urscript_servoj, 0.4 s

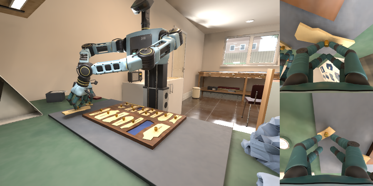R joints 83 53 -114 107 76 -64 -32, 423 -233 58, 0 -1 -100, 1 100 -1, 20, tips 18 -18 131, 19 18 131, -19 18 131, -19 -18 131. L joints 59 -4 -74 49 -114 57 67, 551 -127 73, 16 -44 -88, 94 33 0, 8, tips 19 13 131, 19 -12 131, -19 -6 129, -19 7 129. Torso joints 766. Base. Camera 866 580 281, -77 -60 -20, -62 79 0
servoj([1.4568, 0.9333, -1.9912, 1.8635, 1.3307, -1.1126, -0.5620]) # right
rq_move(209) # right
set_thumb([0.018, -0.018, 0.131]) # right
set_index([0.019, 0.018, 0.131]) # right
set_middle([-0.019, 0.018, 0.131]) # right
set_ring([-0.019, -0.018, 0.131]) # right
servoj([1.0351, -0.0689, -1.2886, 0.8625, -1.9905, 0.9892, 1.1655]) # left
rq_move(236) # left
set_thumb([0.019, 0.013, 0.131]) # left
set_index([0.019, -0.012, 0.131]) # left
set_middle([-0.019, -0.006, 0.129]) # left
set_ring([-0.019, 0.007, 0.129]) # left
set_torso([0.766])
set_base([0.000, 0.000, 0.0000])

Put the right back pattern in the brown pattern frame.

servoj([1.4571, 0.9333, -1.9914, 1.8646, 1.3298, -1.1132, -0.5606]) # right
rq_move(208) # right
set_thumb([0.018, -0.019, 0.131]) # right
servoj([0.9851, 0.3260, -1.2679, 1.3577, -1.9818, 1.0695, 1.2536]) # left
rq_move(255) # left
set_thumb([0.019, 0.006, 0.128]) # left
set_index([0.019, -0.001, 0.126]) # left
set_middle([-0.019, 0.001, 0.126]) # left
set_ring([-0.019, 0.000, 0.126]) # left
